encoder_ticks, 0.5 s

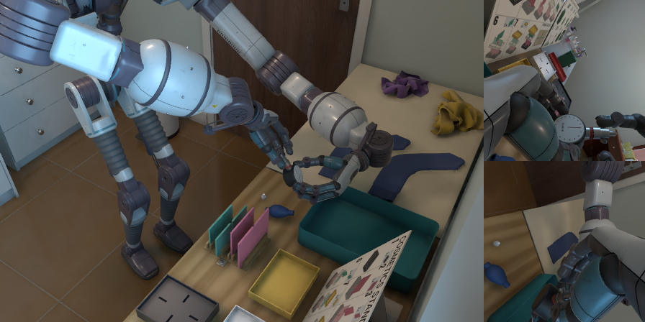R joints 134 30 -131 109 122 -16 -84, 686 31 966, 55 17 -82, -49 86 -15, 43, tips 21 26 154, 34 90 154, 9 90 154. L joints 65 19 -29 54 113 -93 10, 735 52 912, -76 -65 -1, -62 74 26, 47, tips 23 -24 153, 29 -93 155, 5 -89 154. Torso joints 478. Camera 1277 -725 1769, -53 54 -65, 72 70 0
3576,2392,557,3283,3436,1864,1089,43,21,26,154,34,90,154,9,90,154,2793,2263,1713,2667,3337,995,2160,47,23,-24,153,29,-93,155,5,-89,154,478

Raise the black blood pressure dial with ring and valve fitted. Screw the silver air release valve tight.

3560,2322,627,3212,3384,1536,772,43,21,26,154,34,90,154,9,90,154,2794,2265,1707,2667,3341,999,2160,32,25,-62,142,28,-66,148,6,-79,151,479
